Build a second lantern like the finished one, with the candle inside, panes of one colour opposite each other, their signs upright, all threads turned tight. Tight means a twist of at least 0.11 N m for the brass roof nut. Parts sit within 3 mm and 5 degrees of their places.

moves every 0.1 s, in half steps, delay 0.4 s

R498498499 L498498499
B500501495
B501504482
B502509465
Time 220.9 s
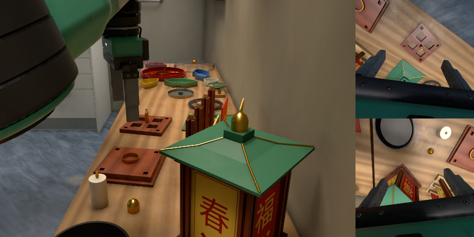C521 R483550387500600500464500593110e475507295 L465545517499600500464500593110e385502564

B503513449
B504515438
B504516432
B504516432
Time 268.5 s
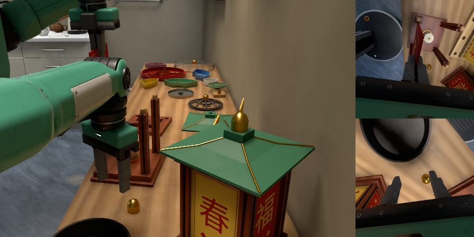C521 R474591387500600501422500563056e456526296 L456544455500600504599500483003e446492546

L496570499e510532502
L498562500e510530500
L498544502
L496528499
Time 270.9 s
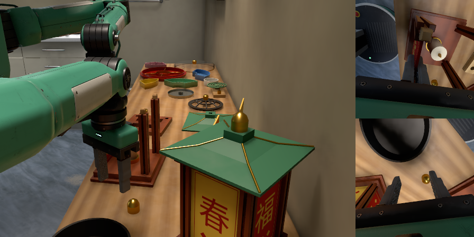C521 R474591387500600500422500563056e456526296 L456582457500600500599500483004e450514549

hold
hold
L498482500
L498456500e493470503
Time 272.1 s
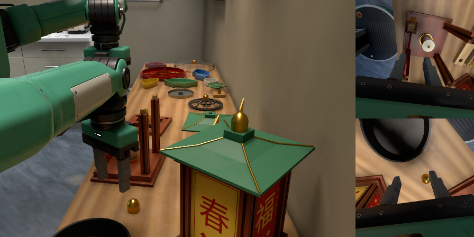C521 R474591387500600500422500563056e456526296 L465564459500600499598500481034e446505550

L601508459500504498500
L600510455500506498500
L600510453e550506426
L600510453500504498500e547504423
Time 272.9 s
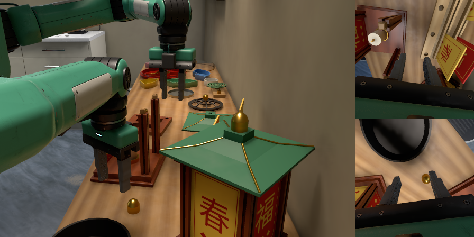C521 R474591387500600500422500563056e456526296 L508566448499600500597501476034e462507530

L545530478
L520530489e508514477
L504522499
L498510502
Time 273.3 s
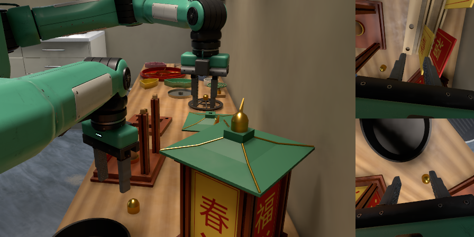C521 R474591387500600500422500563056e456526296 L526570440499600500596501473034e469511515

hold
L498500500
hold
hold
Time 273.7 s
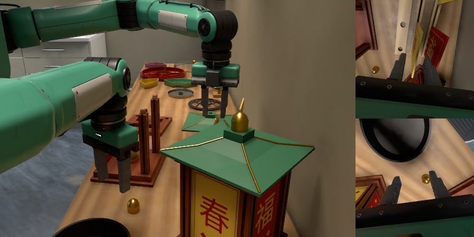C521 R474591387500600501422500563056e456526296 L528574439499600500596501472034e470513512

L497516495
L496534491
L495550493
L498550498
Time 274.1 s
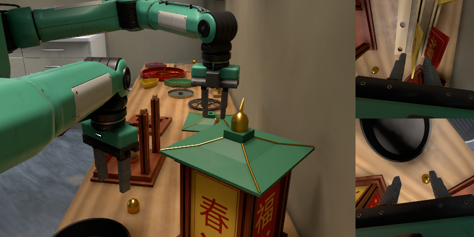C521 R474591387500600501422500563056e456526296 L528575438500600500596500472034e471513512

L498540500
L498522502498500498466
L498510502
L498504502500500500500
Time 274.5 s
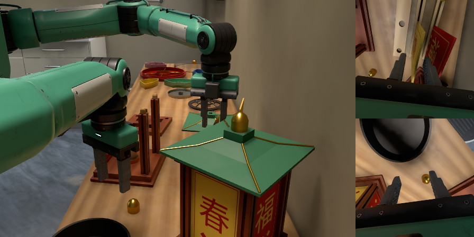C521 R474591387500600501422499563056e456526296 L528584437500600500596501472034e471518511

hold
hold
hold
hold
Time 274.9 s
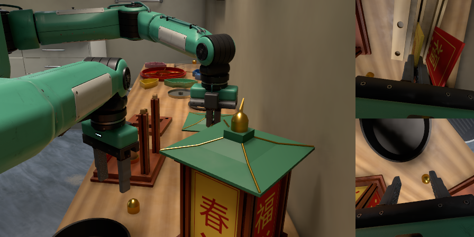C521 R474591387500600501422500563056e456526296 L528587437500600500596500472003e471520511

L498470502e501480494
L496438499500502498500
L487408492500508498500
L477400484500516500500
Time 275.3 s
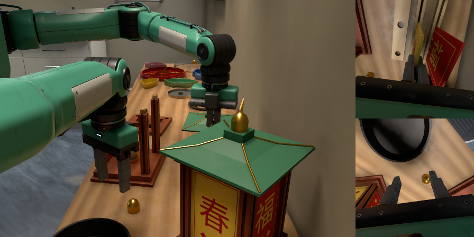C521 R474591387500600501422500563056e456526296 L528587437500600500596500472003e471520511

L464396473500526500500e496452491
L452402465500534500500e497452485
L442406463500542500500e494454489
L433412467500548500500e493460495
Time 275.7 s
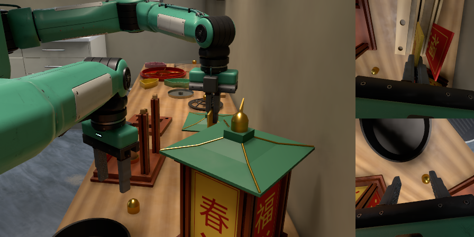C521 R474591387500600501422500563056e456526296 L527574436501600500595499469003e471514511

L422420480500554498500e488464508
L414428490500560498500e487470516
L404438501501566496500e482474529
L401446508501568496500e482478533
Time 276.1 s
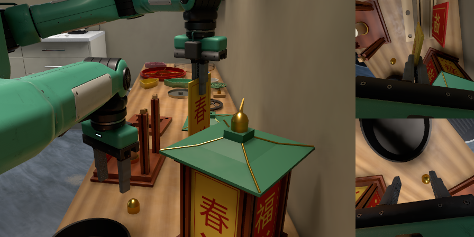C521 R474591387500600501422499563056e456526296 L515552428501600500581499441003e469501510

L398452512503570496500e482482533
L400454512503570496500e484488530
L402456513503566496500e485488526
L408460512503562496500e486486520
